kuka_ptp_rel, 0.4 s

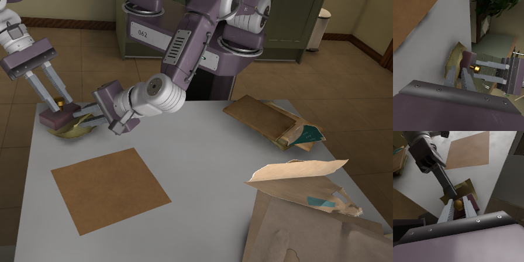R joints 4 70 40 41 82 87, 567 -48 54, -8 66 -75, 97 -12 -21, 27. L joints 3 63 73 65 63 -39, 550 4 25, 9 -80 -59, 6 -59 81, 18. Torso joints 511. Camera 1051 521 559, -73 -31 -61, -49 86 16

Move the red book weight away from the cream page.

R: PTP_REL {A1 -0.03, A2 -0.04, A3 0.16, A4 0.02, A5 -0.12, A6 -0.07}
R: GRIP(0.0)
L: PTP_REL {A1 0.25, A2 -2.22, A3 3.50, A4 0.70, A5 -0.30, A6 -1.42}
L: GRIP(19.9)
